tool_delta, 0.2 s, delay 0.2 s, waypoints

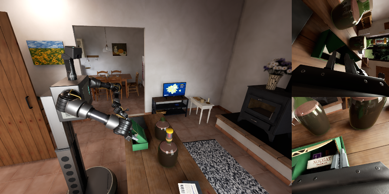R -86 799 933, 75 64 15, 17 2 -98, 2. L -157 749 1137, 74 55 -37, 20 -72 -67, 26. Base. Camera 930, 0 37 93, 100 0 0

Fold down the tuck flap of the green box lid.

R500500501500499500498 L511504491471468454500 B500500501
